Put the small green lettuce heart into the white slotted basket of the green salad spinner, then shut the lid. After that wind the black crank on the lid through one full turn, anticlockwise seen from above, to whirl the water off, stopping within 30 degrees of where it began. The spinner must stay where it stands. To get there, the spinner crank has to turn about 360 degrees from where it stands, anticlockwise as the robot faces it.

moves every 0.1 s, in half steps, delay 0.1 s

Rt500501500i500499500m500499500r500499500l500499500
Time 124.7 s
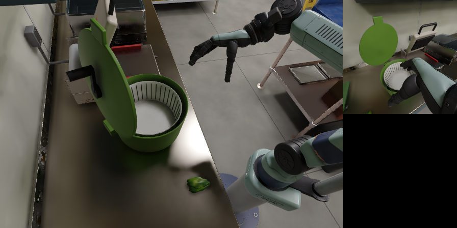C555 R537602363464576445413494549096t515488623i521606624m504606625r487607622l472604602e634568301

R501504496502496500500t500504501i500498501r500495500l500497502
R501510487503490497500t500518504i500491503m500494501
R503518477509480496500t500503501i500497501m500496500r500497500
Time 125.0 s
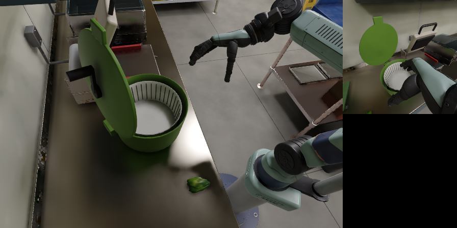C555 R537602363464576445413494548096t515490623i521604625m504606625r487605622l472603603e634568301

R503526467513472495500t500499500
R505532458517466494500
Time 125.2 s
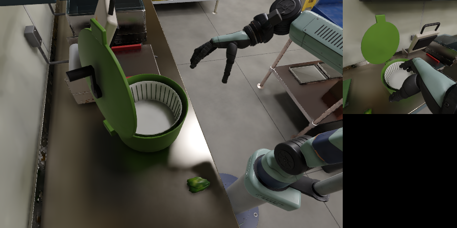C555 R537603361467577445411494545087t515499626i521599626m504602626r488602622l472602604e634568301

R504536452517462494500
R505538448519458494500
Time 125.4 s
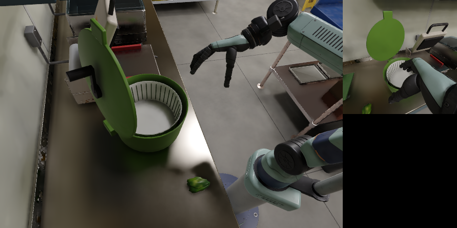C555 R537606358473580446407493536093t515493625i521601626m504602625r488602622l472601604e634568301

R505540448519458494500
R506540445521456495500
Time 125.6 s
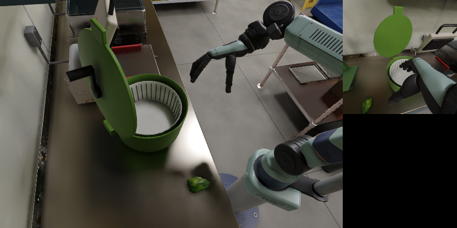C555 R538609354481583448403493525094t515492624i521601626m504602625r488602622l472601604e634567302

R506540445522458497500
R506540445520456500500
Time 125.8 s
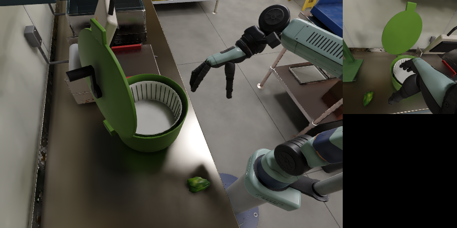C555 R539612350488586451401494512094t515492624i521601626m504602625r488602622l472601604e635567303

R508540445521458502500
R508542445521456502500
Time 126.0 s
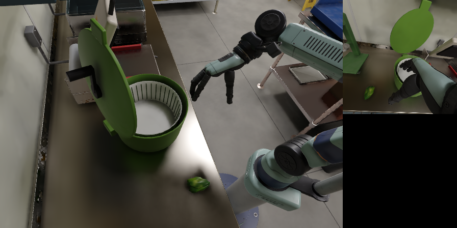C555 R540616345494589455400493500094t515492624i521601626m504602625r488602622l472601604e636567303

R508540445521458503500
R508540445521458503500
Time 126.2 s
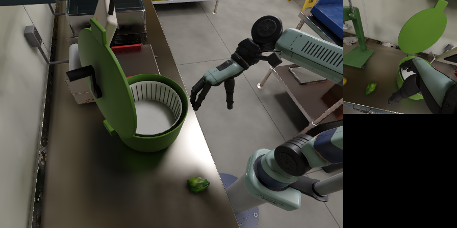C555 R541619341499592460401493487094t515492624i521601626m504602625r488602622l472601604e637568303

R508540445522458505500
R508540445520458506500
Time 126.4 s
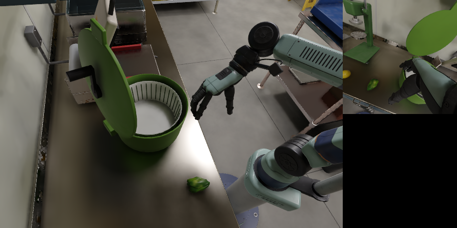C555 R542623337502594466403493475094t515492624i521601626m504602625r488602622l472601604e638568302

R508540445520456508500
R510542444518456508500e510504492
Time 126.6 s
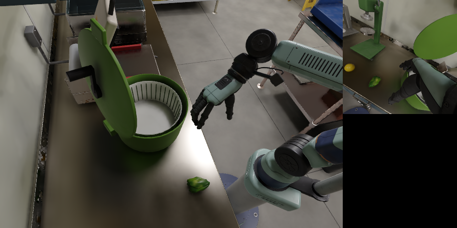C555 R542626333505596472407494463094t515492624i521601626m504602625r488602622l472601604e639568302

R510542444519456510500
R510542444517458511500
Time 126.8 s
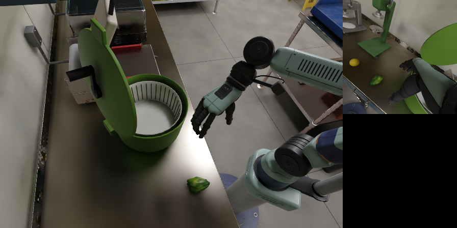C555 R543629328505597478413494451094t515492624i521601626m504602625r488602622l472601604e640568302

R511540446517458513500
R511542446516458515500
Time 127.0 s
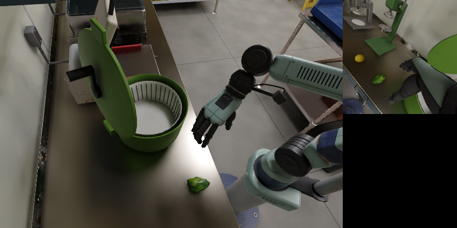C555 R544633324505599484420494441094t515492624i521601626m504602625r488602622l472601604e641569301

R511542448516458515500
R510544451514458515500
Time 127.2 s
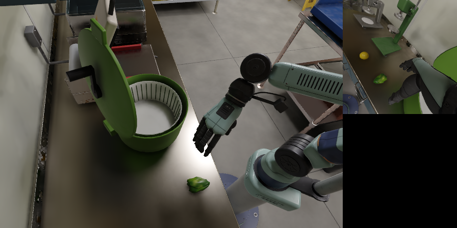C555 R545636320502599489428494431094t515492624i521601626m504602625r488602622l472601604e642569301

R508546453514458515500
R507548457512458518500
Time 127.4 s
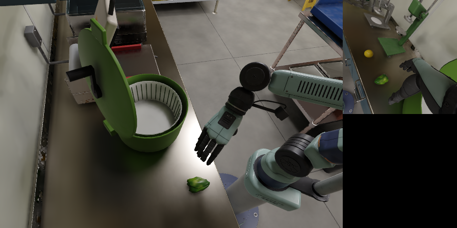C555 R546640316499600493437494423094t515492624i521601626m504602625r488602622l472601604e644569301

R505550460512458518500
R505550466510458518500
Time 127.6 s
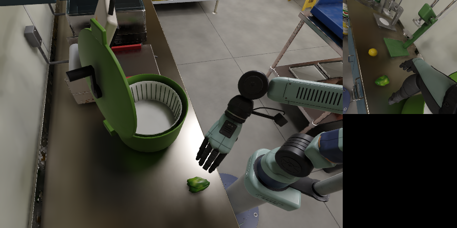C555 R546644312495600497447495416094t515492624i521601626m504602625r488602622l472601604e644569302

R503552469508456519500
R501554475506456519500
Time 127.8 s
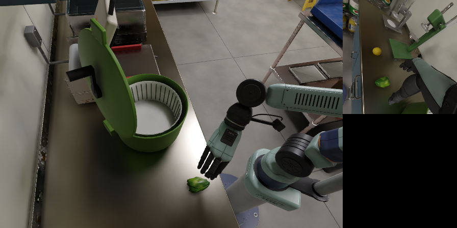C555 R546648309490600499458495410094t515492624i521601626m504602625r488602622l472601604e644569303

R499556478507456521500
R498558482507458521500
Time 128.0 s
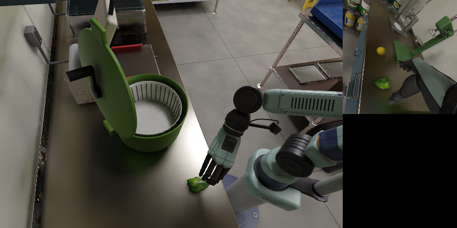C555 R546652307485599499470495405094t515492624i521601626m504602625r488602622l472601604e643568306

R497560484505458521500
R493558489502462520500
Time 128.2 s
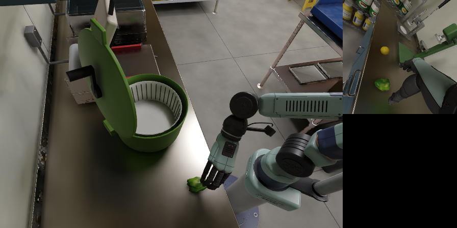C555 R546657305479598499482495402094t515492624i521601626m504602625r488602622l472601604e641567309

R494554493502464518500
R495544495501470514500
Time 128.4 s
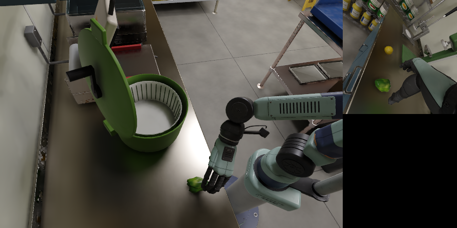C555 R545662304473596497494495400094t515492624i521601626m504602625r488602622l472601604e637566312

R495536497501476512500
R496526499500484508500
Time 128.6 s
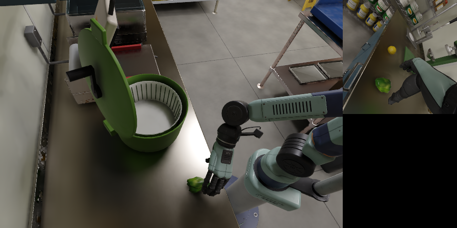C555 R545666304469595495503496400094t515492624i521601626m504602625r488602622l472601604e634565316

hold
hold
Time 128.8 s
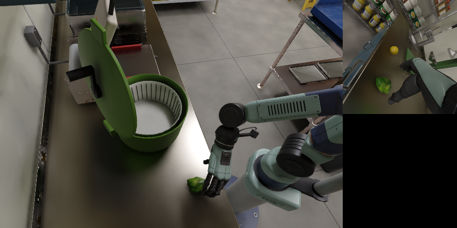C555 R544668303467594493509496400094t515492624i521601626m504602625r488602622l472601604e631565318

hold
hold
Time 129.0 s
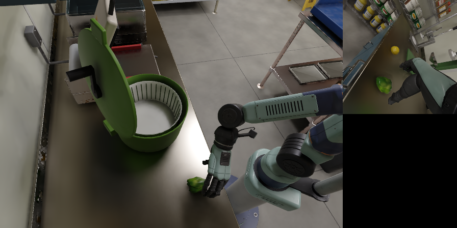C555 R544669303466594492510496401094t515492624i521601626m504602625r488602622l472601604e630565318

R499518504500496500500t500504500i500495500m500495500r500495500l500496502
R497538507500494500500
